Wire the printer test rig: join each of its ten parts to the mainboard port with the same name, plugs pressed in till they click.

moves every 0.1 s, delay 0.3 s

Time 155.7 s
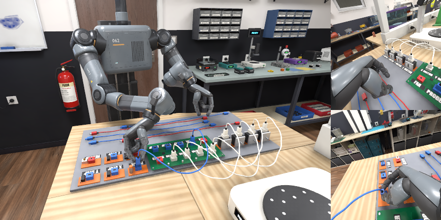C524 R475600374515569430404527505000t513534623i524556624m506545563r486543557e426576461 L542590440500592461400503506011t517473624i525435625m506456575r487460566e534579542

R497492503t511526490i499482492
R496492507
R497496511t510518494i499486494
R498498508t509510497i499491496m500500499
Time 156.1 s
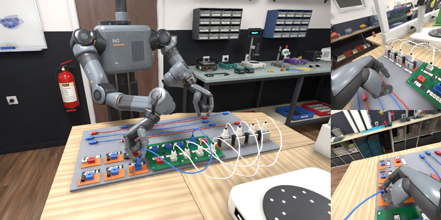C524 R475600374515570430404527505000t510535623i524555623m506545563r486543557e426576462 L542590439500592461400503506011t517473624i525435625m506456575r487460566e534579542

hold
Ri499489496
Rt504510497
hold
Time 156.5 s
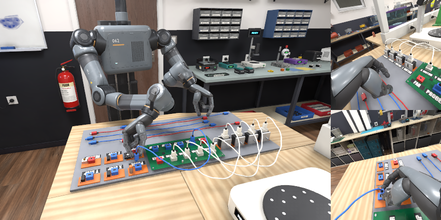C524 R473598378515570430404527506000t513536623i524558625m506545563r486543557e425578463 L542590439500592461400503506011t517473624i525435625m506456575r487460566e535579542

hold
R504502495496499505500
R508505490493499509500
R506505492495499507500
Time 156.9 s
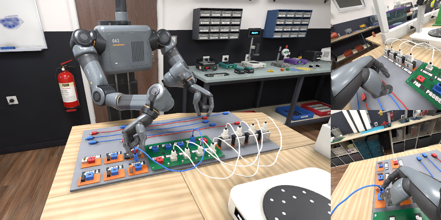C524 R473598377515570431404526506000t516535623i525559625m506545563r486543557e425578463 L542590439500592461400503506011t517473624i525435625m506456575r487460566e535579542

R502504497
R499504500
R499505500
R500506499501500498500t502511497m500500501
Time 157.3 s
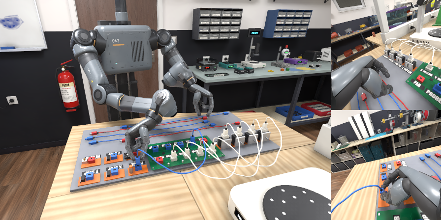C524 R475599375510567426402519504000t516535623i525559625m506545563r486543557e427576461 L542590439500592461400503506011t517473624i525435625m506456575r487460566e534579542

R500508498501501498500t502513496i499486495
Rt502516495i499483493
R500506499501500499500t503518494i499481492
Rt503521492i498479490
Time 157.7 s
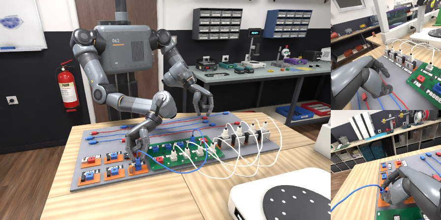C524 R475600374511566426402519503000t516535623i525559625m506545563r486543557e427576462 L542590439500592461400503506011t517473624i525435625m506456575r487460566e534579542

Rt504523491i498477489
Rt505524490
hold
hold
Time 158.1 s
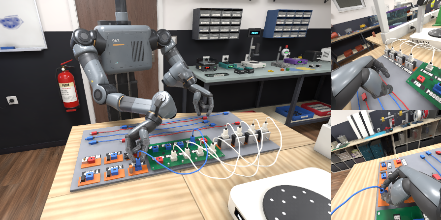C524 R475601374511566426402520504000t514535623i524557625m506545563r486543557e427576462 L542590439500592461400503506011t517473624i525435625m506456575r487460566e534579542

R499507498503501497500
R498510497505501495500
R498513497505501496500e497500497
R498514497503501498500e496500495
